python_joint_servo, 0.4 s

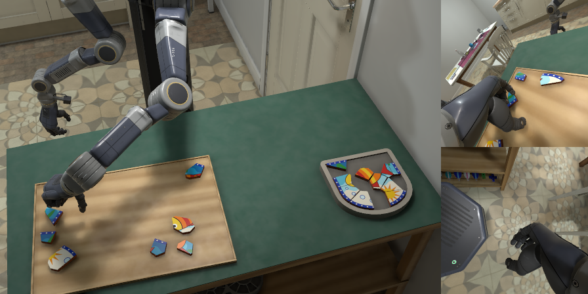R joints 87 -23 -22 79 -7 -57 -62, 172 -295 544, -56 0 -83, 83 0 -56, 32, tips 15 23 124, 21 70 125, 4 70 125, -12 70 122, -28 73 109. L joints 25 69 -56 34 88 -87 -86, 616 195 878, -1 0 -100, -5 100 0, 39, tips 15 -10 124, 15 -83 125, 6 -44 74, -10 -40 66, -22 -39 59. Torso joints 570. Base. Camera 1140 951 1984, -59 -34 -74, -48 88 -2
right.servo_j([1.512, -0.402, -0.389, 1.384, -0.124, -0.989, -1.083])
right.gripper.move(0.032)
right.move_thumb(0.015, 0.023, 0.124)
right.move_index(0.021, 0.070, 0.125)
right.move_middle(0.004, 0.070, 0.125)
right.move_ring(-0.012, 0.070, 0.122)
right.move_little(-0.028, 0.073, 0.109)
left.servo_j([0.434, 1.209, -0.975, 0.595, 1.535, -1.516, -1.494])
left.gripper.move(0.039)
left.move_thumb(0.015, -0.010, 0.124)
left.move_index(0.015, -0.083, 0.125)
left.move_middle(0.006, -0.044, 0.074)
left.move_ring(-0.010, -0.040, 0.066)
left.move_little(-0.022, -0.039, 0.059)
torso.move(0.570)
base.move(0.000, 0.000, 0.000)

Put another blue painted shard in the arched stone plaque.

right.servo_j([1.510, -0.407, -0.382, 1.389, -0.122, -0.987, -1.090])
right.gripper.move(0.031)
right.move_little(-0.028, 0.072, 0.109)
left.servo_j([0.443, 1.204, -0.975, 0.612, 1.534, -1.517, -1.488])
left.move_index(0.015, -0.084, 0.125)
left.move_little(-0.021, -0.039, 0.059)
base.move(0.039, -0.037, 0.000)
